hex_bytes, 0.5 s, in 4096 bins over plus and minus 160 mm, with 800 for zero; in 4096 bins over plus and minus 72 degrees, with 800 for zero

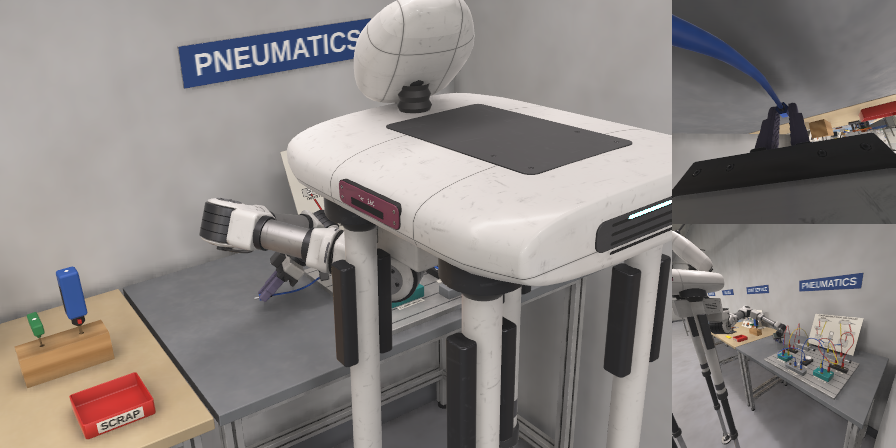R -231 846 1580, -69 71 -12, 18 0 -98, 14. Base. Camera 892, -2 39 92, 100 6 0

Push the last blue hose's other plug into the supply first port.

6408643A984D82184DFFF800800800
